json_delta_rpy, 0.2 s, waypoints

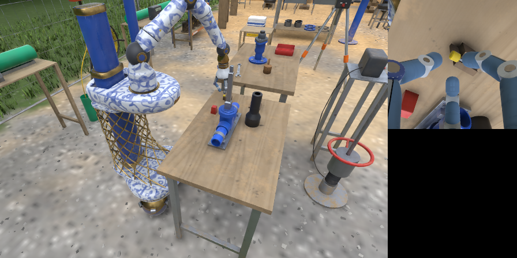R 385 356 772, 7 1 -100, 99 10 7, 29, tips 0 -22 146, 19 11 147, -20 11 146. Base. Camera 711 -794 1433, -33 70 -64, 91 41 -2

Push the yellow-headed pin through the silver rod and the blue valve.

{"arm": {"position": {"x": 0.5, "y": -0.7, "z": -18.3}, "rotation": {"roll": 0.0, "pitch": 0.0, "yaw": 1.0}, "grip": 0.14, "thumb": {"thumb_x": 0.0, "thumb_y": 5.0, "thumb_z": 0.0}, "index": {"index_x": -3.5, "index_y": -1.8, "index_z": -0.1}, "middle": {"middle_x": 2.7, "middle_y": -1.8, "middle_z": -0.1}}, "base": {"forward": -0.1, "left": 0.0, "turn_left": 0.0}}
